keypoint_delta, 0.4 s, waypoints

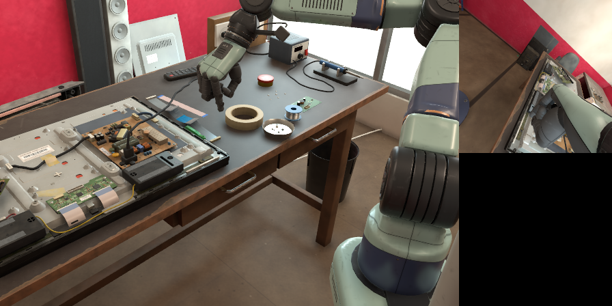R -5 485 934, 0 100 0, -74 0 -68, 0, tips 22 44 80, 17 48 125, 6 44 74, -10 40 66, -22 39 60. Camera 686, 2 55 84, 100 -3 0

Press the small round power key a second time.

done
